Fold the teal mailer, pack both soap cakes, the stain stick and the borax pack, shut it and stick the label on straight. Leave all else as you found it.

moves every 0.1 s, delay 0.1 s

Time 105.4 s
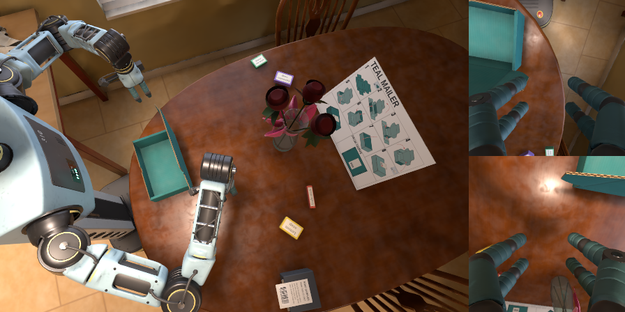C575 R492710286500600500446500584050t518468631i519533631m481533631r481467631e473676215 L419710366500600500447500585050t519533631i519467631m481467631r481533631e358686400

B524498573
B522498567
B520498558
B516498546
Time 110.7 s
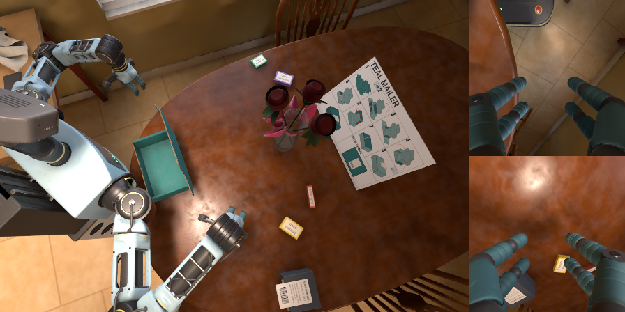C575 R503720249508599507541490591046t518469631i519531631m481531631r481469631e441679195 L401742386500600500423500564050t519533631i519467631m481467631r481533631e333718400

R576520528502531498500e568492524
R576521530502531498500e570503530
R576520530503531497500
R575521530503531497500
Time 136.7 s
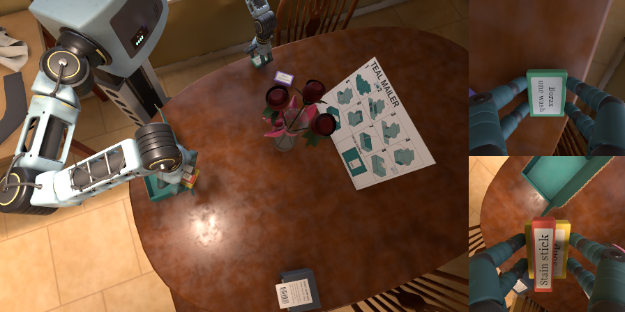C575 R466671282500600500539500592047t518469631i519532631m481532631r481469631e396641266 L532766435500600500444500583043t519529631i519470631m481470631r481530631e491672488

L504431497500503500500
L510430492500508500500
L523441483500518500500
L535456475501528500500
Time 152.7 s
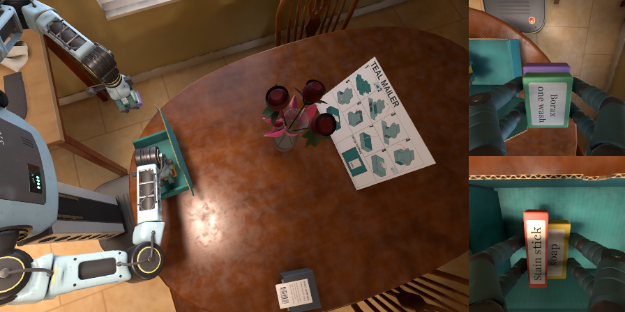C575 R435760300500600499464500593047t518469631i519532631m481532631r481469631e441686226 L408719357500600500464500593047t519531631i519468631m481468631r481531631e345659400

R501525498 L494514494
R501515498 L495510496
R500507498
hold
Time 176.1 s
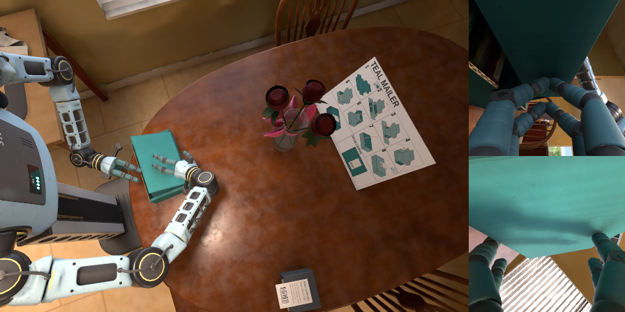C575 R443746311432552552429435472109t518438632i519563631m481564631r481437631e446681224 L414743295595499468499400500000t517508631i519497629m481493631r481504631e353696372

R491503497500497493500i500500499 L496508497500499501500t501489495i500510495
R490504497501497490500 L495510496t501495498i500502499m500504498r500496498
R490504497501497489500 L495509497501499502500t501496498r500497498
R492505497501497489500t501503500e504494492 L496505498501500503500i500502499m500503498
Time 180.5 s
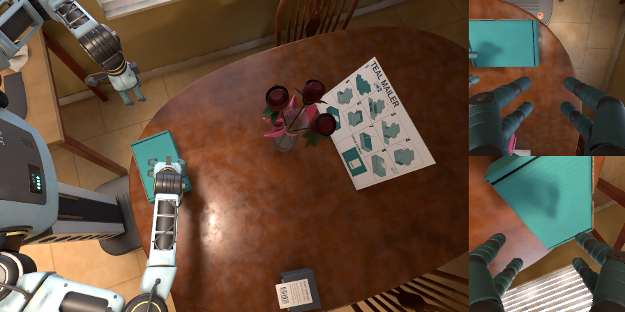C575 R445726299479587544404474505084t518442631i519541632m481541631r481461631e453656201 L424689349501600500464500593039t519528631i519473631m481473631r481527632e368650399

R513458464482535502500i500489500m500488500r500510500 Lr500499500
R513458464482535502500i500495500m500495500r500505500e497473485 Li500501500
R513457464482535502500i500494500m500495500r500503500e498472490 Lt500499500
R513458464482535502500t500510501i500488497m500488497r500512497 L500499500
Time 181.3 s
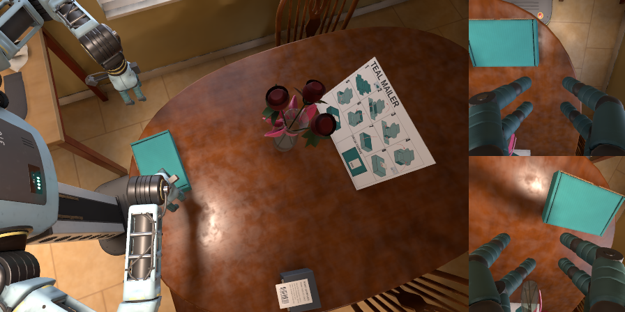C575 R454698275499599514441488580060t518448632i519524631m481524631r481476631e451640191 L424689349500600500464500593037t519526631i519474631m481473631r481526632e368650399

R506477481t500510500i500501500
Rt500511500
Rt500512500
R499499499499501501500t500512500
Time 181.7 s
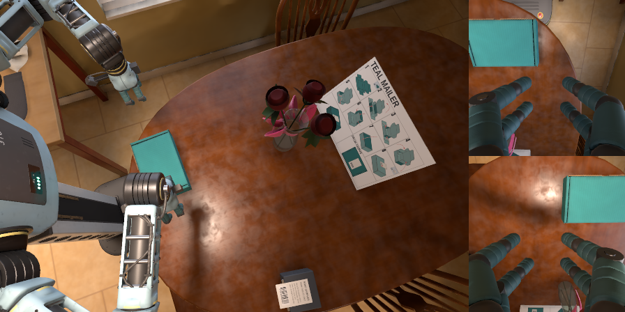C575 R457689267500600501463499593048t518462631i519526631m481526631r481474631e450636190 L424689349501600500464500593037t519526631i519474631m481473631r481526632e368650399

Rt500508498i500487496m500486496r500513496
Rt500518495i500470488m500470488r500530488
Rt500502500i500502500m500502500r500498500
R499503500r500489503 L499503500
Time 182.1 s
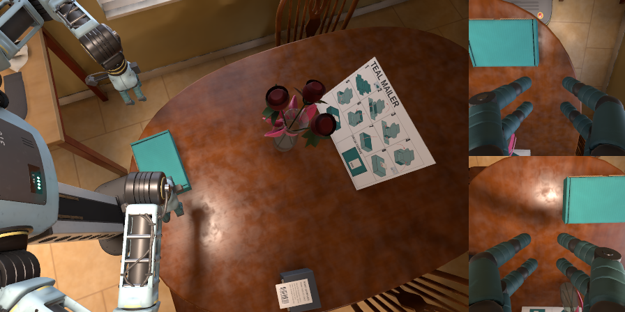C575 R457689267499600500464500593023t518476630i519515628m481515628r481485628e451636191 L424689349501600500464500593037t519526631i519474631m481473631r481526632e368650399

R499508500e500507501 L499508500e501506500
R499515500e500514501 L499516500e501513500
R499522500e500523500 L499522500e501522500
R499528499e500528500 L499528499e501528500
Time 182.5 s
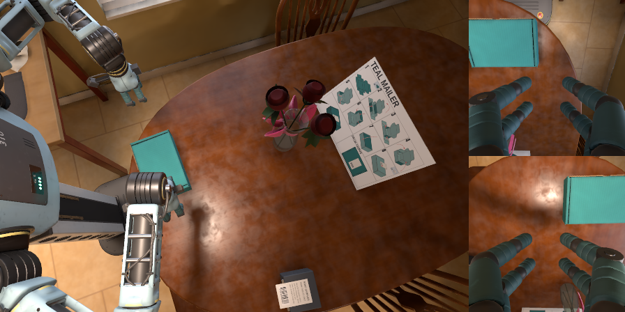C575 R457692267499600500464500593034t518474631i519524631m481524631r481476631e451637191 L424692349500600500464500593037t519526631i519474631m481473631r481526632e368651399

R499534499e500532500 L499534499e500532499
R499533499e500530500 L499533499e500530499
R499529500e500527501 L499528500e500527500
R499527500e500527501 L499527500e501527500
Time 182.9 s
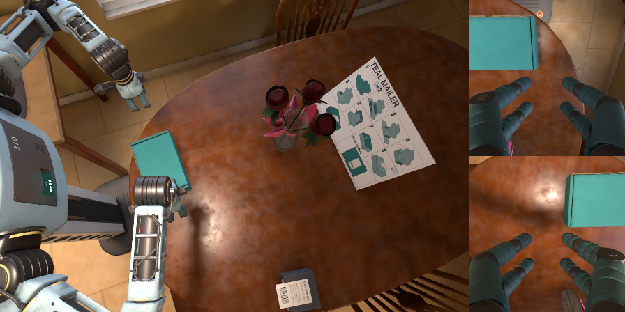C575 R457702266499600500464500593035t518474631i519526631m481526631r481475631e451647191 L424702349500600500464500593037t519526631i519474631m481473631r481526632e368661399

R499527500e500528501 L499527500e501528500
R499529500e500530500 L499530499e501530500
R499529500e500530500 L499529499e501530500
R499530499e500530500 L499529499e501530500
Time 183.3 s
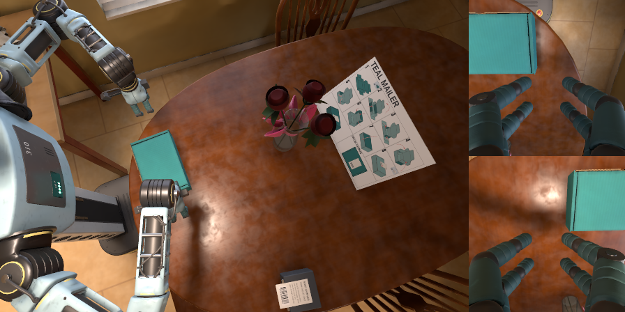C575 R457711267499600500464500593035t518474631i519526631m481526631r481474631e451656191 L424711349500600500464500593037t519526631i519474631m481473631r481526632e368670399

R499529499e500530500 L499529500e501530500
R499529499e500530500 L499529500e501530500
R499528500e500530501 L499529500e501530500
R499528500e500530501 L499528500e501530500
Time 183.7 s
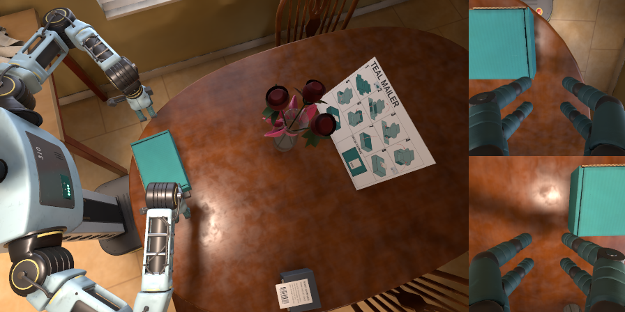C575 R457722267499600500464500593035t518474631i519526631m481526631r481474631e451666191 L424721349500600500464500593037t519526631i519474631m481473631r481526632e368680399

R499527500e500529501 L499527500e501529500
R499524500e500528500 L499524499e502528500
R499519500e500523500 L499519499e502523500
R499512500e500515500 L499511499e502515499
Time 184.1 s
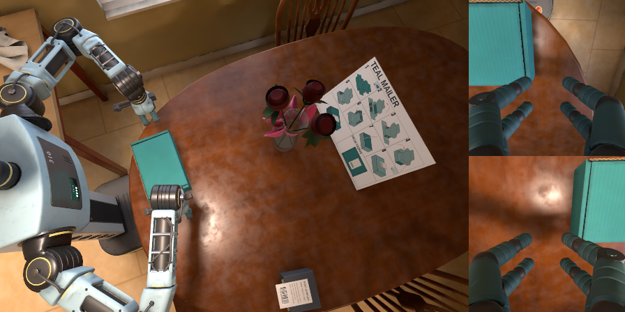C575 R457731267499600500464500593035t518474631i519526631m481526631r481474631e451676191 L424731349501600500464500593037t519526631i519474631m481473631r481526632e368690399

R499505499
hold
hold
hold
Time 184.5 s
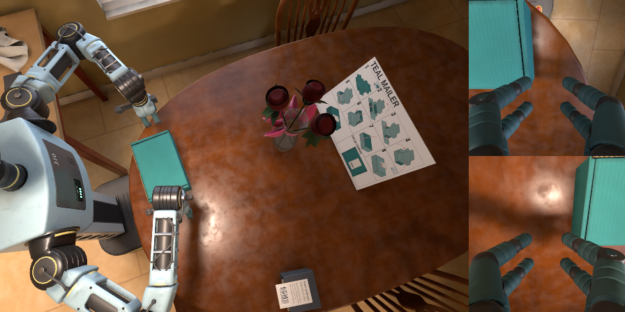C575 R457734267499600500464500593035t518474631i519526631m481526631r481474631e451680191 L424733349501600500464500593037t519526631i519474631m481473631r481526632e368694399

R502500497501502499500
R514501482505511496500
R527501463510521494500
R538501448514530492500
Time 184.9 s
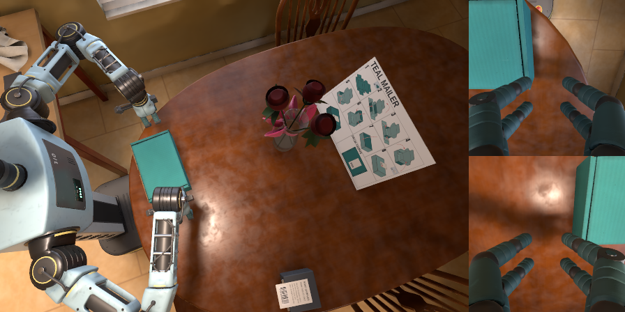C575 R458734265500600501466499594035t518474631i519526631m481526631r481474631e449680189 L424734349501600500464500593037t519526631i519474631m481473631r481526632e368694399

R542501442515533491500
R543501442515534490500
R543502443515534490500
R543502443515534490500
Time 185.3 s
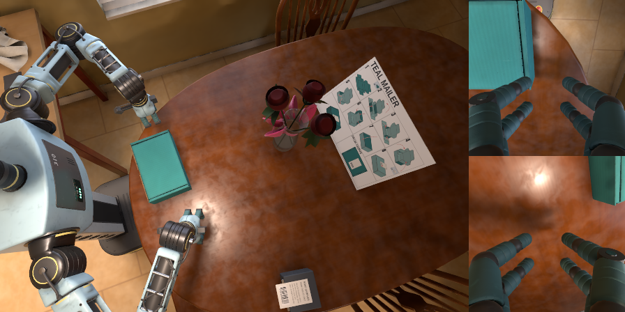C575 R472734248512598516500484599035t518474631i519526631m481526631r481474631e433683170 L424733349501600500464500593037t519526631i519474631m481473631r481526632e368694399

R543502443515534490500
R543501443515534490500
R543501443515535490500e467503487
R543501444515535490500e474504491 Le500503500
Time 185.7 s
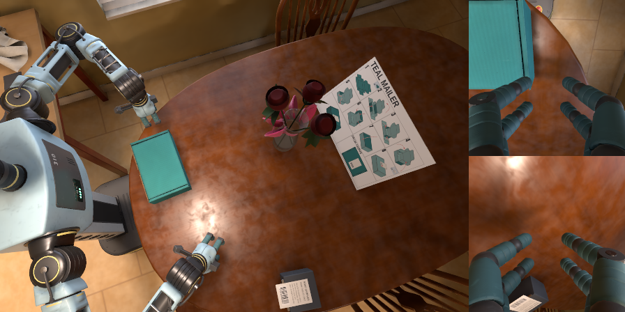C575 R487735230531592524535465587035t518474631i519526631m481526631r481474631e417683161 L424733349501600500464500593037t519526631i519474631m481473631r481526632e368694399

R543502444516534490500e480505495
R543501445516534490500
R543502445516534490500
R544502445515535490500
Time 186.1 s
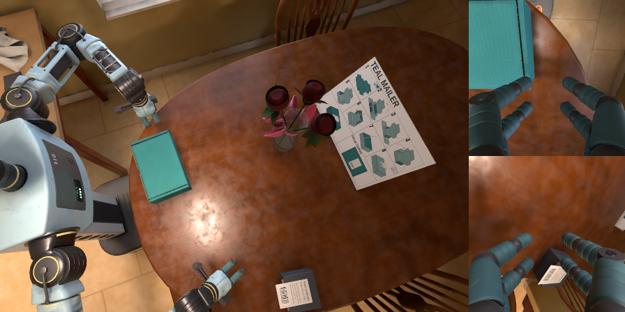C575 R502735211550583524560447560035t518474631i519526631m481526631r481474631e409685158 L424733349501600500464500593037t519526631i519474631m481473631r481526632e368694399

R545505447515534491500
R550515456513529492500
R552527468511523493500
R547534483506515495500
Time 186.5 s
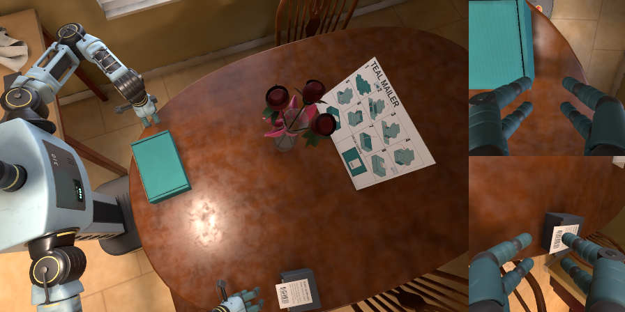C575 R518737193565574516570433524035t518474631i519526631m481526631r481474631e411685159 L424733349501600500464500593037t519526631i519474631m481473631r481526632e368694399

R536533495
R521521502
R509510503
hold
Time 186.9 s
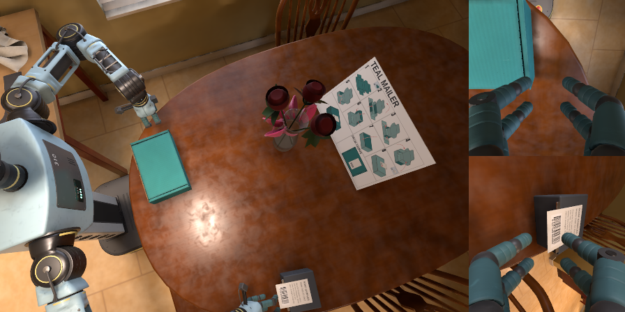C575 R532748188570571511570429511035t518474631i519526631m481526631r481474631e422686163 L425734349500600500464500593037t519526631i519474631m481473631r481526632e368694399

R500500502
hold
hold
R502499505500499500500
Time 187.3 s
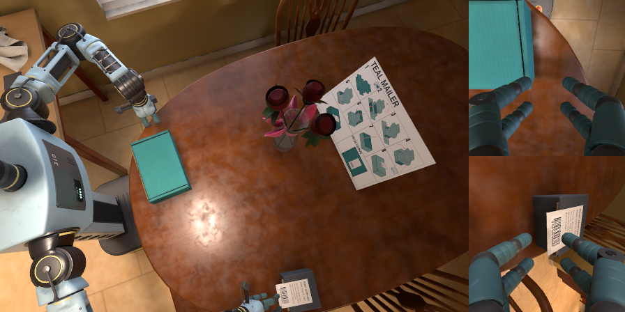C575 R533748188570570511570429511035t518474631i519526631m481526631r481474631e423686164 L424733349501600500464500593037t519526631i519474631m481473631r481526632e368694399

R504498508
R503498508
R502499505500499500500
R500499502
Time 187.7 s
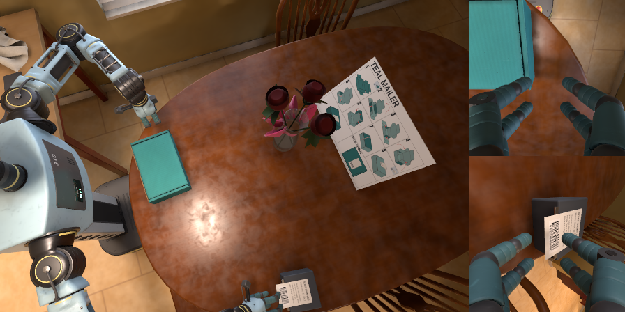C575 R534748190570571511570429511035t518474631i519526631m481526631r481474631e425686165 L424734349500600500464500593037t519526631i519474631m481473631r481526632e368694399

hold
hold
hold
R508506502t500505500i500496500m500496500r500505500
R517512503
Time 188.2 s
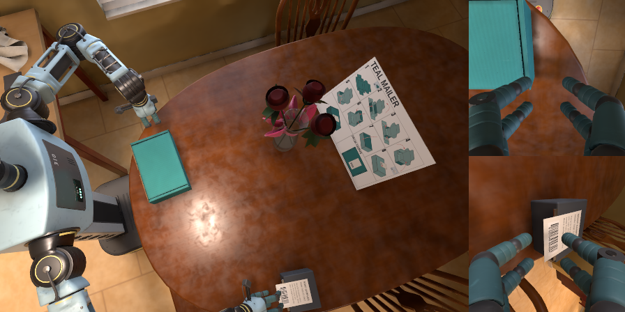C575 R534748190570571512570429512035t518474631i519526631m481526631r481474631e425686165 L424734349500600500464500593037t519526631i519474631m481473631r481526632e368694399

R521515503t500505500i500496500m500496500r500505500
R519512503t500505500i500496500m500496500r500505500
R511507502500501500500t500505500i500496500m500496500r500505500
Rt500505500i500496500m500496500r500505500
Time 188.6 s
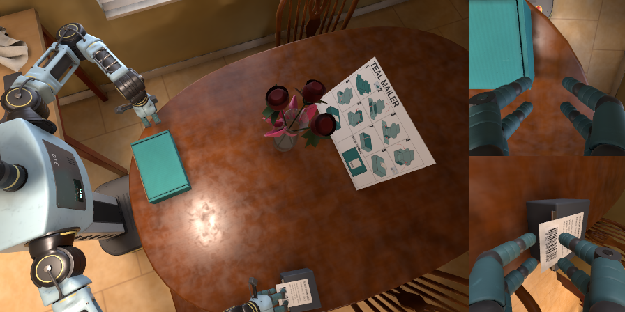C575 R540753191570571512570429512025t518480631i519522631m481521631r481480631e431688169 L425734349500600500464500593037t519526631i519474631m481473631r481526632e368694399

Rt500505500i500496500m500496500r500505500
R499499500500500500500t500505500i500496500m500496500r500505500
Rt500505500i500496500m500496500r500505500
Rt500505500i500496500m500496500r500505500
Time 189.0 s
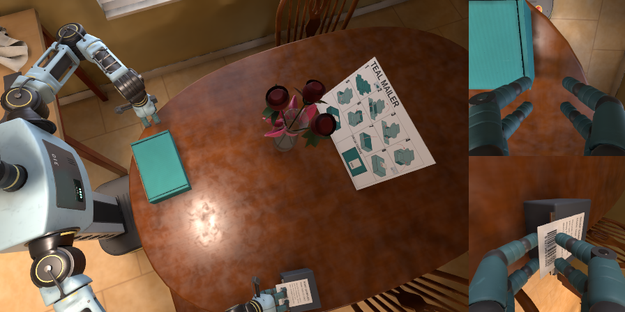C575 R542754191570571512570429511015t518486631i519517631m481517631r481485631e433688170 L424734349501600500464500593037t519526631i519474631m481473631r481526632e368694399

Rt500505500i500496500m500496500r500505500
Rt500505500i500496500m500496500r500505500
Rt500505500i500499500m500499500r500505500
Rt500502500r500503500
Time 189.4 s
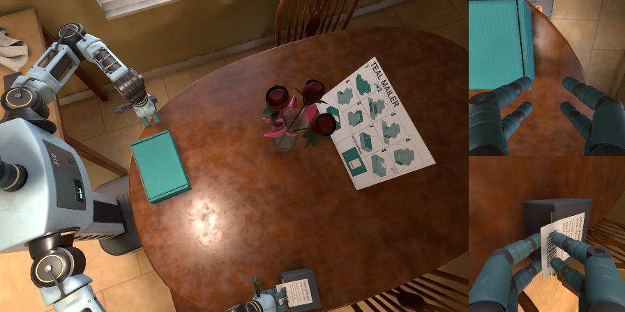C575 R542754191570571512570429511004t518492631i519513631m481513631r481491631e433688170 L425734349500600500464500593037t519526631i519474631m481473631r481526632e368694399

R498497500t500505497i500492497m500492497r500508496
R497494500t500509495i500484493m500484493r500515492
R494490499t500513492i500478489m500478489r500519488
R490486499t500511494
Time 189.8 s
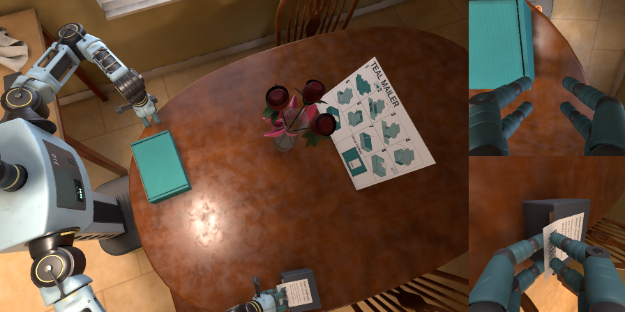C575 R542753191570571512570429511000t518496630i519511630m481511630r481496630e432688170 L425734349500600500464500593037t519526631i519474631m481473631r481526632e368694399

R487479498i500481490r500516491
R487471499t500509495r500512493
R489460499
R489450499
